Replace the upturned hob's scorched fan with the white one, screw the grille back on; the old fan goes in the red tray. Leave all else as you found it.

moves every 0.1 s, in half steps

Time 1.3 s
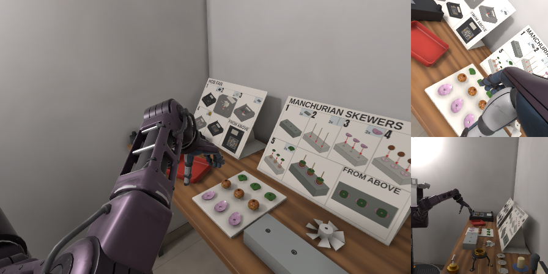C526 R492579361500600500563500578080t513490603i518589604m503590605r489590602l476588586e470555279

R497500500
hold
R499498502i501500500r500491501l500498501
Rm501500500r500464495l502480506
Ri502500500m502500500r502446473l505455497
Rr502457456l506448473
Rr502480463l503468461
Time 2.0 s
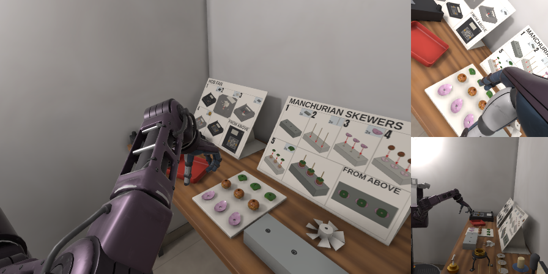C526 R492579361500600500563500578080t513490603i520589604m505590605r491536578l481543583e470555279

Rl502489471
Rl500500486
Rr500500496l501500495
Rr500501497l500501497 B503502500
Rr500501497 B512508502
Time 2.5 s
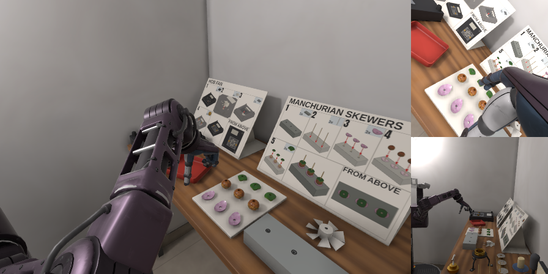C526 R492579361500600500563500578080t513489603i520589604m505590605r491534557l482533551e470555279

B523516503
Rr500500499 B533523504
B541528506
B546532507
B549534507
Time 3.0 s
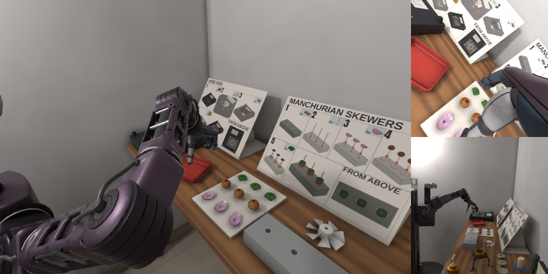C526 R493579387500600500561500579080t513489603i520589604m505590605r492534556l482533550e472555304

B549534506
B547532506
B541528506
B534523505
B524517503
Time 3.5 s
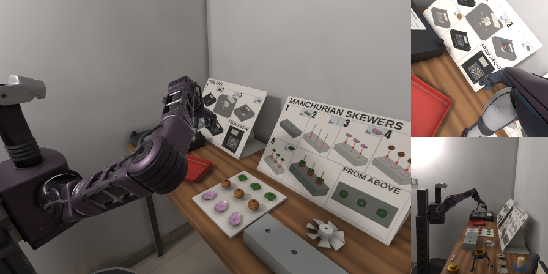C526 R493579419500600500559501580080t513489603i520589604m505590605r492534556l482533550e474555335

B513509502
hold
hold
hold
hold
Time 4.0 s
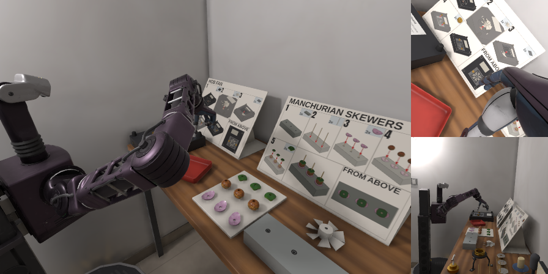C526 R493579423500600500559500581080t513489603i520589604m505590605r492534556l482533550e475555340

hold
hold
hold
hold
R497492500e501496498
R497482500e501484498
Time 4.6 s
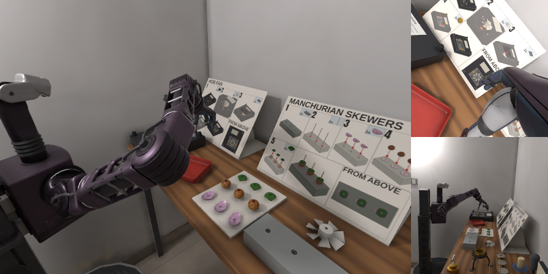C526 R493579423500600500559500581080t513489603i520589604m505590605r492534556l482533550e475554340

R499470502e500472500
R499460502e500462500
R497450500e500456500
R497444500e499452502
R497450500e499456502
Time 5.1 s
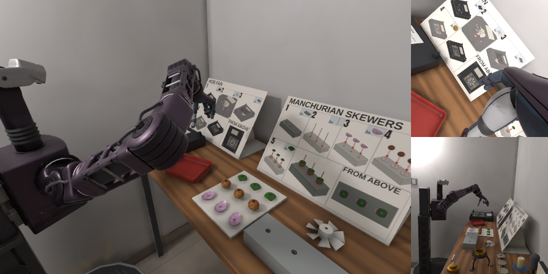C526 R493568423500600500559500581080t513489603i520589604m505590605r492534556l482533550e474544340

R499458502e500460500
R499460502e501460498
R497458500e501458498
R497456500e501458498
R497456500e501458498
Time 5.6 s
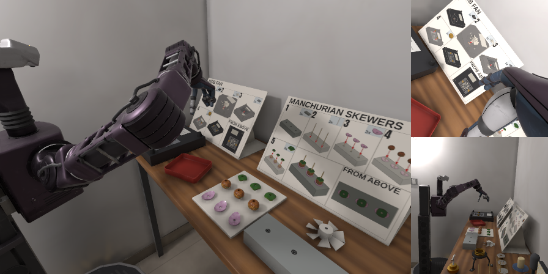C526 R493557423500600500559500581080t513489603i520589604m505590605r492534556l482533550e474533340

R497452500e500456500
R497456500e500458500
R497458500e500460500
R499460502e501460498
R499456502e501458498
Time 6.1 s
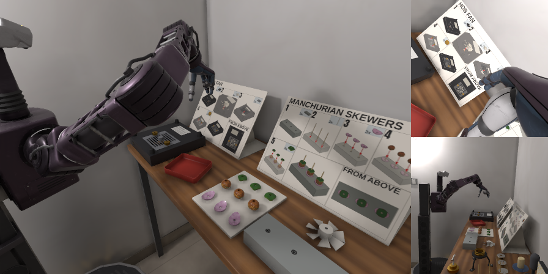C526 R493545423500600500559500581080t513489603i520589604m505590605r492534556l482533550e474522340

R497454500e501456498
R497454500e501456498
R497462500e503458497
R499472502e503466497
R499484502e501480498
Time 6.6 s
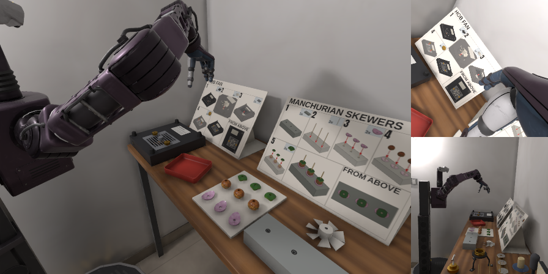C526 R493535423500600500559500581080t513489603i520589604m505590605r492534556l482533550e475511340

hold
hold
hold
R496502507498498496500
R493516523495492488500
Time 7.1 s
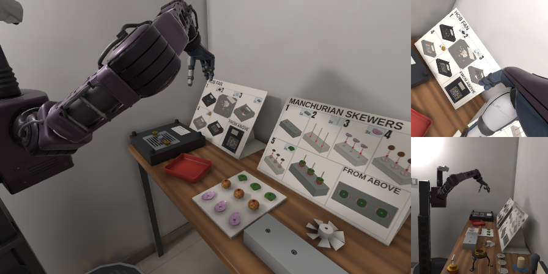C526 R493535424501600500559500581080t513489603i520589604m505590605r492534556l482533550e475510340

R487540546490482478500e510500535
R477562570486468470500e516506555
R463582587484456463500e518510571
R441600597486444461500e518518584
R413614599487432463500e519530592
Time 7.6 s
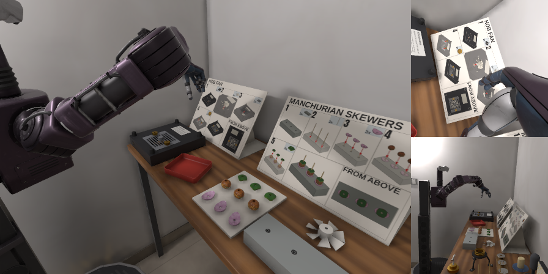C526 R487552441529595492530498595080t513489603i520589604m505590605r492534556l482533550e478511356

R388620594492424469500e517542594
R370616579497422479500e514550588
R364604558500426487500e510554577
R375584536502436494500e508552562
R399558519503452500500e506542542
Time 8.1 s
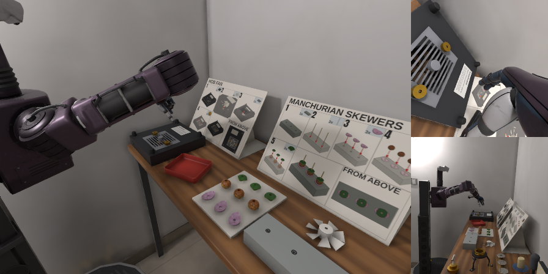C526 R457580460545588514467502595080t513489603i520589604m505590605r492534556l482533550e481522378

R438532508504472501500
R472514502503488503500
hold
hold
hold
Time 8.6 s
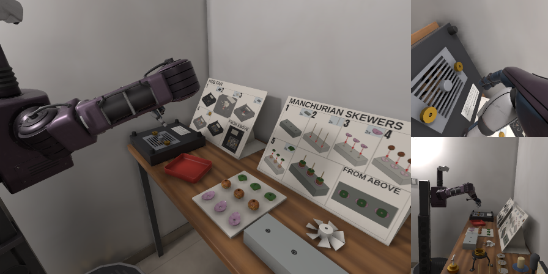C526 R449584462542588521456500590080t513489603i520589604m505590605r492534556l482533550e481526381

hold
hold
R496496499
hold
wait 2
R500508497498510509500t500505501i500493501m500494500
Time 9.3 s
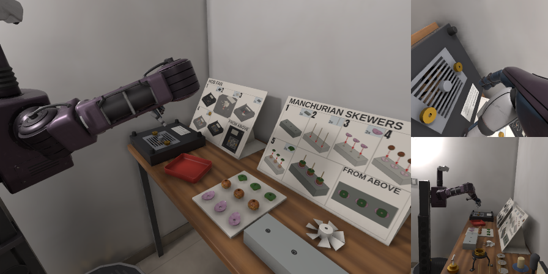C526 R449584461541589521456499590080t513490603i520589604m505589605r492534556l482533550e481526381

R504518495494520519500t500512501i500485501m500488500
R507522495494524526500t500512501m500488500
R507522495494526526500t500512500i500489500m500488500
R505522494494526526500t500512500i500489500m500488500
R504522495494526526500t500512500i500490500m500488500
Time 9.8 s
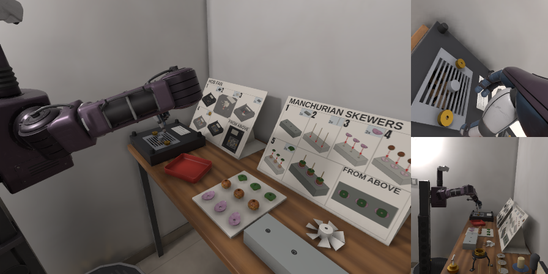C526 R450590460523597508478497597048t513508605i520568606m505570605r492534556l482533550e483530380

R505522494494526526500t500505500i500495500m500495500
R505524494494526526500t500504500i500497500m500495500
R505522494494524526500t500499500i500499500m500499500
R505520494495522525500t501515498i499491499m500492498r500500499l500500499
R503512497497516516500t500503500i500499500m500499500r500499500
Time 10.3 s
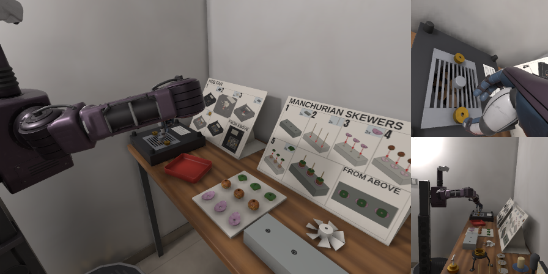C526 R451596458501600500500500600030t513518604i519560605m505562604r492534555l482533550e485536378

Rt501520495i499491498m500490497r500500499
R497500500t499495501i501504501m500502501r500500501l501500500
Rm500503501
Rt499489502i501506501
hold
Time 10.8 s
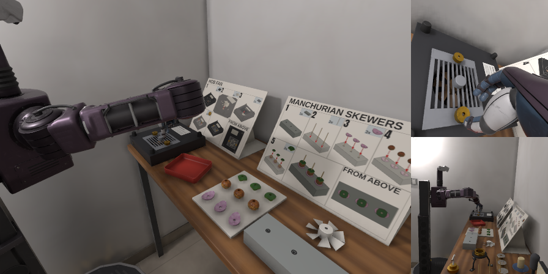C526 R451596458500600500501500600035t512516605i520563606m505563605r492534556l482533550e485537378

hold
R497502500500514500500e498496506
R499506502501528498500
R499506502501534498500
R497506500500536500500
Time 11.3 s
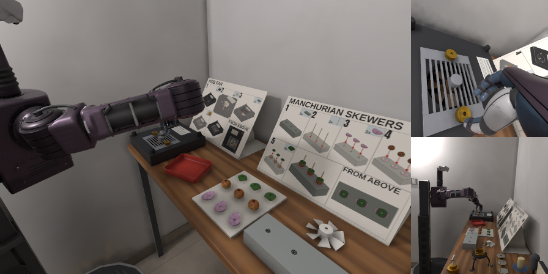C526 R452597458500600500520500598036t512515605i520564606m505563605r492534556l482533550e484537380

R497508500500536500500
R497508500501536498500
R497508500501536498500
R497508500500536500500e491500526
R497508500500534500500e486490532
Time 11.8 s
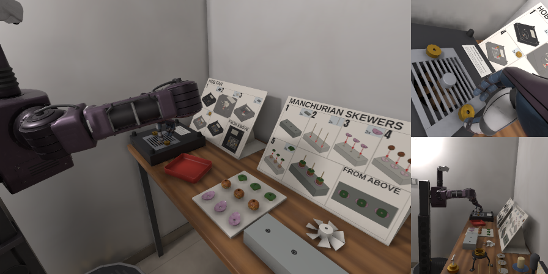C526 R452600458500600500551500586036t512515605i520564606m505563605r492534556l482533550e482539386

R499506502500536500500e483476533
R499506502500536500500e480478536
R497508500498536499500e479478537
R497508500498534499500e476474537
R497508500500532500500e477478533
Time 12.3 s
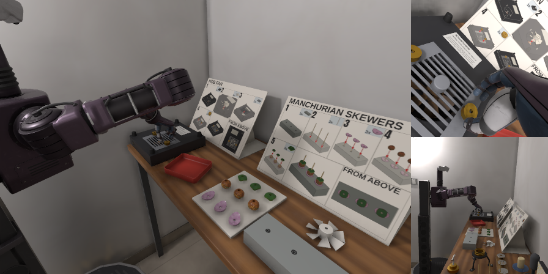C526 R452602458500600500575500566036t512515605i520564606m505563605r492534556l482533550e477533395

R497504500500522500500e485486521
hold
hold
hold
hold
R497512497e496494505
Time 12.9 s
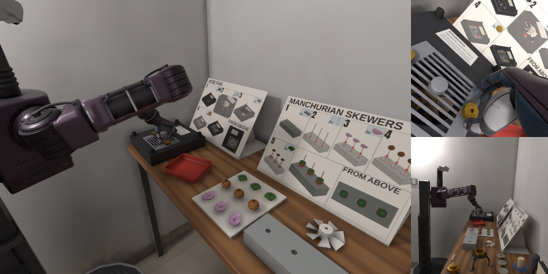C526 R452602458500600500579500561036t512515605i520564606m505563605r492534556l482533550e475531398

R500522494e494492508
R498522496e492490509
R497512497e491488508
R498504499e493492505
Re500500500
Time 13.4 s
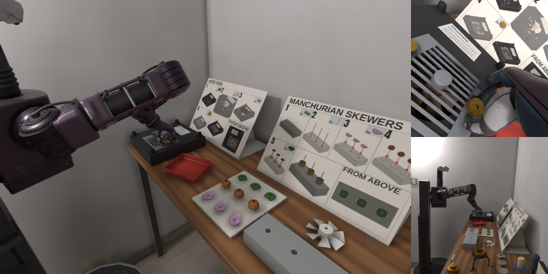C526 R452606458500600500579500561036t512515605i520564606m505563605r492534556l482533550e474529400

hold
R497500500t500507500i500493500m500494500
Rt501503500i500496500m500497500
Rt501509499i499495499m500496499r500500499l500500499
Rt500505500i500493500m500495500l500499500
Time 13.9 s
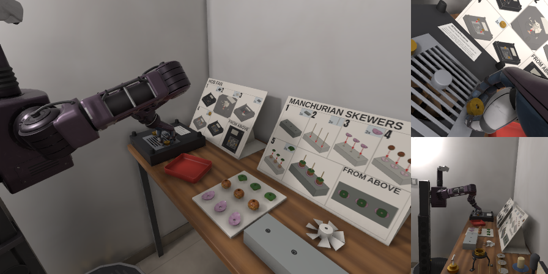C526 R452606458500600500579500561027t513520605i520559605m505560605r492534556l482533550e474529400

Ri500494500
Rt500498500i500495500m500496500l500500501
Rt500504499i499497499m500499499
Rt501512497i499495498m500496498r500500499l500501499
Rt501519494i499492497m500494497r500500497l501500498
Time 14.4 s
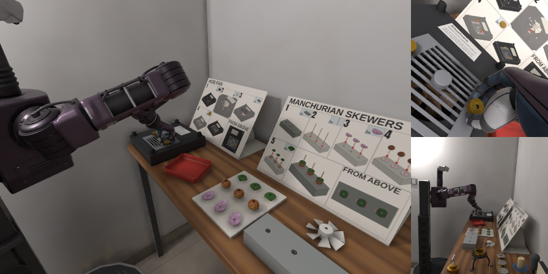C526 R452607458500600500579500561021t513522604i520555605m505556605r492534555l482533550e474529400

Rt501520494i499491497m500493497l501500498
Ri499490497m500492497l501500498
Rt501517495r500500498l500500498
Rr500500498l500500498
Rr500500498l500500498
hold
Ri498492498r500500498l500501498
R498498499500476500500
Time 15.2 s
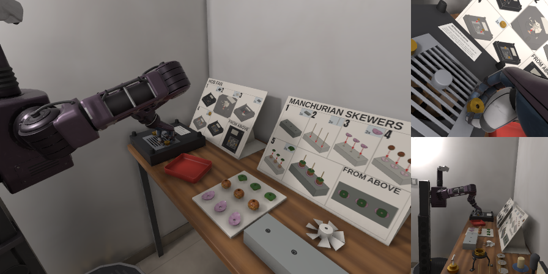C526 R452607458500600500579500561019t513523604i521554605m506556605r492534550l482533545e474529400

R498498499500434500500
R498498499500406500500r500501499l500501499e541514427
R498498499500398500500e541522422
R498498499500406500500
R498500499500418500500e520510452
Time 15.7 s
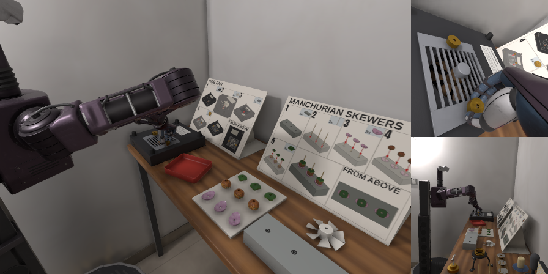C526 R452607457500600499518501598019t514523604i521554605m506556605r492534548l482535544e481532385

R499500502501432498500t499517495i498491497r500501499l500500499e516514466
R500498500502442501500e511518478
R500498500502448501500e506510487
R499500502500454500500e504516495
R499500502500454500500
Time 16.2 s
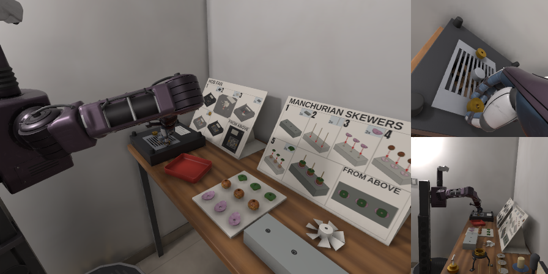C526 R452607457501600500467501595019t514523604i520554605m505556605r492535547l482535543e484535380

R500498503500452500500
R500498503500446500500
R499498502500440500500
R499498502502450501500
R499498502502472501500
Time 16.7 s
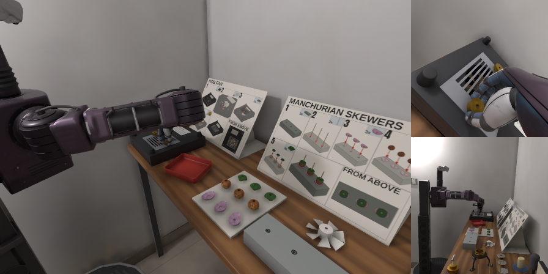C526 R452606457500600500427500568019t514523604i520554605m505555605r492535547l482535543e484545382

hold
hold
Rt498518494r499501499
Rt498513496i499493498m500495498
Rt499505499i500498499m500498499r500501500
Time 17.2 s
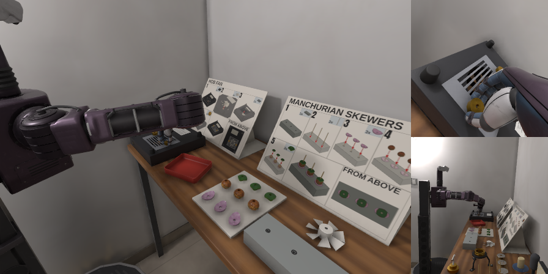C526 R452607457500600500426500567019t514523604i520554605m505556605r491536547l482535543e484545382

Rt500499500i500501500m500501500r501499501
Rt500497500i500503500m500503500
Rt500497500i499503500m500503500
hold
R497500500i500501500m500501500
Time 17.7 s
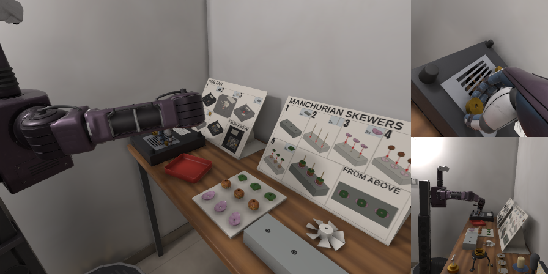C526 R452606458500600500426500567027t514519605i520558605m506559605r492535548l482535543e484545382

Ri500502500r500500502l500500501
R499500502t499500500r499500503l501499504
R512498510r499499503l500499503
R524498518r500499505l500499505
R515498505r500499504
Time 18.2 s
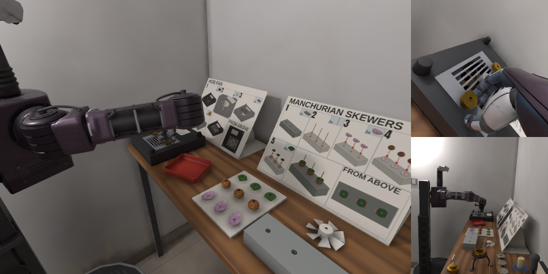C526 R455606460500600500426500567028t513519605i520560605m506559605r492534553l482533547e484546383

R495500485r500500504l501499503
R481500473
R478498471r500500501
R482498469i500496500
R485500471m500497500
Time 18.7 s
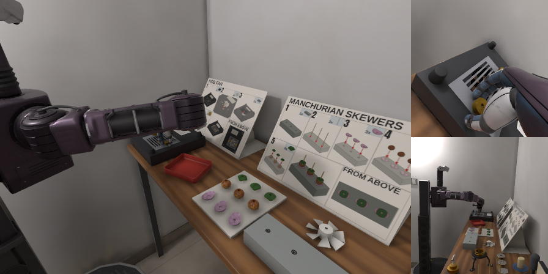C526 R451606454500600500426500567030t513519605i520560606m505565606r492534555l482533549e485545378

R477500496i500499500e498488506
R471500525m500493499e491492532
R483498533e491500532
R502498525m500500499e494504519
R514500517m500501500
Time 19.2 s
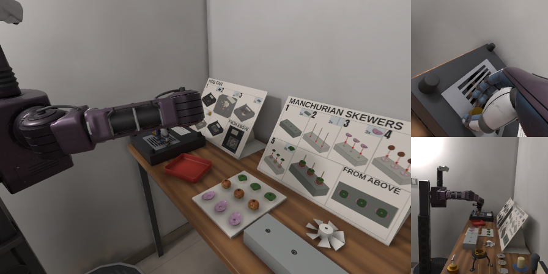C526 R449606458500600500426500567029t517517605i520559605m505558605r492534555l482533549e484544383

R516500521t496502500
R512500529t493503500
R509498529t492506499
R522498508t493509498
R533498483t497509498
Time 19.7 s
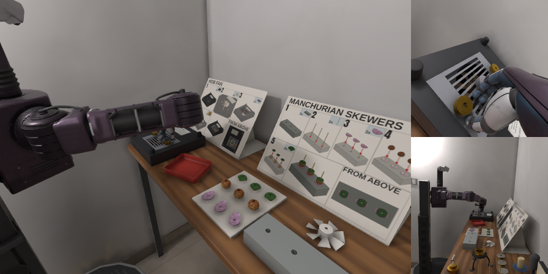C526 R454606462500600500426500567027t510520604i520559605m506559605r492534555l482533549e483546386

R517498470t501503499
R492500472t503499501l500500501
R477500475
R476500472t502498501e504484483
R480498468t501499500i500495499e505486478
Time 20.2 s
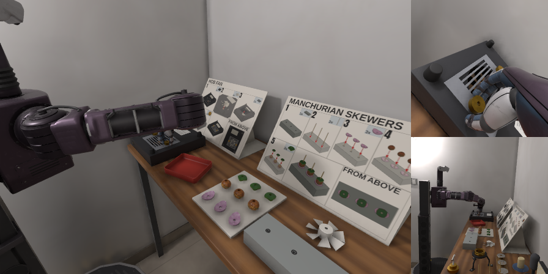C526 R452606455500600500426500567030t512519605i520561606m505563606r492534555l482533550e485545380

R482500469
R474500496i500499500
R470500527i500501500m500493498
R484500534m500497499
R505500525m499500500
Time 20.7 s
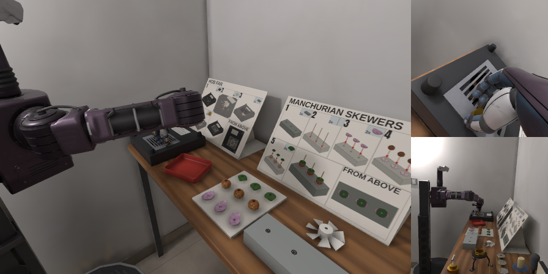C526 R448606457500600500426500567028t515518605i520559605m505558605r492534555l482533550e484544382

R514498517m500501501
R514498520
R512498529t494503499
R511500530t493506499
R522500508t493509499
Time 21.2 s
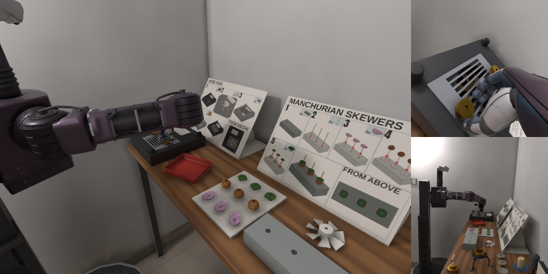C526 R452606463500600500426500567030t511517604i520559605m505559606r492534555l482533550e483546386

R531498482t497508499e508498475
R517496470t500503500
R491498474t502499500
R475500476t503498501
R476500472
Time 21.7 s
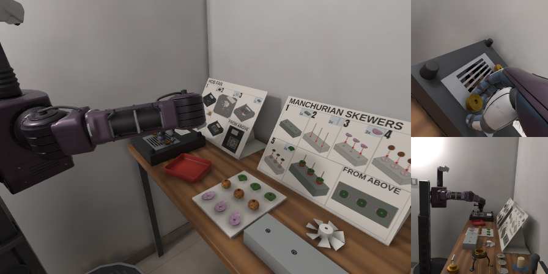C526 R453606456500600500426500567029t512519605i520561605m505562606r492534555l482533550e485545380

R482498469t501499500i500496500
R483500470i500496500
R474500496i500499500m500494498
R470500527m500493498
R484500534i500501500
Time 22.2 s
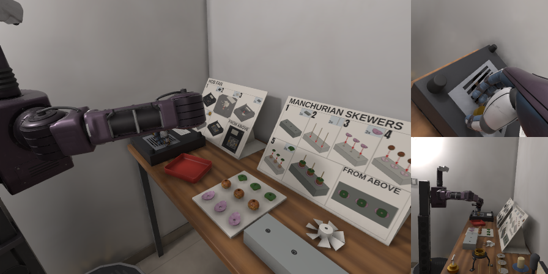C526 R448606456500600500426500567027t512519604i520559605m505559605r492534555l482533550e485544380

R503500524i500501500m500501500
R514498517
R516498521t496502500e495502515
R519500524t494503500e495502515
R516500519t493506499e497500510
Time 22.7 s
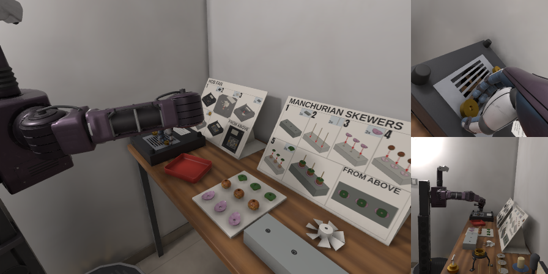C526 R452606461500600500426500567032t513515605i520559605m505560605r492534555l482533550e484545384

R505500497t495508499
R494498474
R492496475t501502500
R495498488
Rt503500500
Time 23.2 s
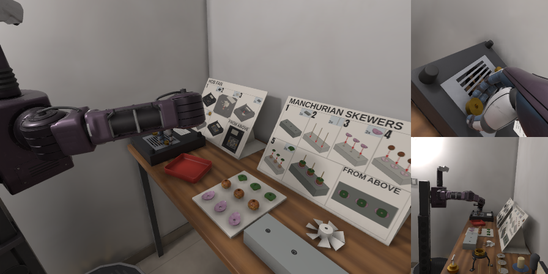C526 R452606458500600500426500567027t511520604i520559605m505560605r492534555l482533550e484545382

hold
Rt502500500
R488500495
R475498489t501500500
R475498492
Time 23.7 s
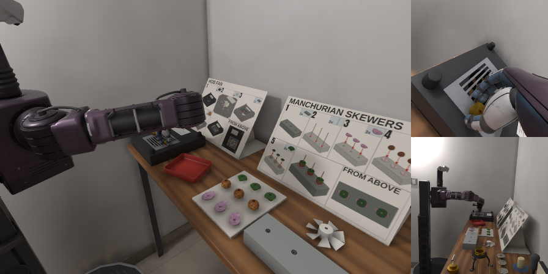C526 R449606456500600500426500567028t513519605i520559605m505560605r492534555l482533550e485544381

R489498507
R504500520
R512500523t499501500
R512498526t496502499
R508498531t493505499
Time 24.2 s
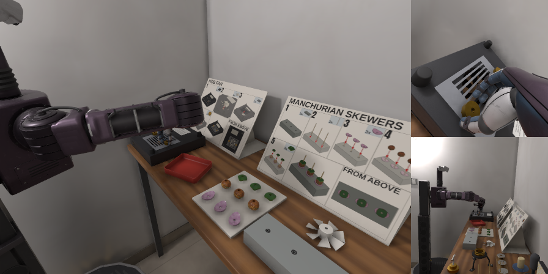C526 R451606460500600500426500567034t516512605i520559605m505560605r492534555l482533550e484545384

R514500520t493508499
R531498495t496510499
R529498475t500505499
R503498471t502500500e508494475
R481500476e504486483
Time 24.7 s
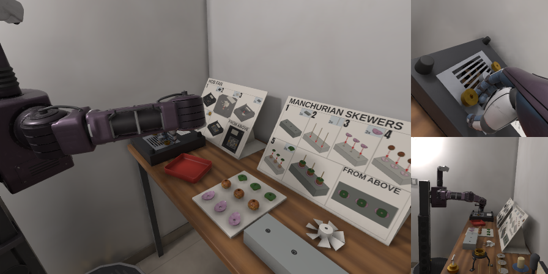C526 R455606458500600501426500567028t512521604i520563606m505560605r492534555l482533550e485546382

R474500475
R478500471t501499500i500495499
R483498467
R479500482t500499500m500495499
R468500512i500501500m500493499
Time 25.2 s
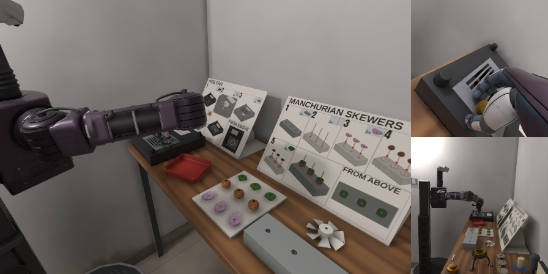C526 R450606453500600500426500567028t513519604i520559605m505561605r492534555l482533550e485544377

R474500530m500494499
R495500530m500499500
R512498520m500501500
R516498519
R513498524t495502500
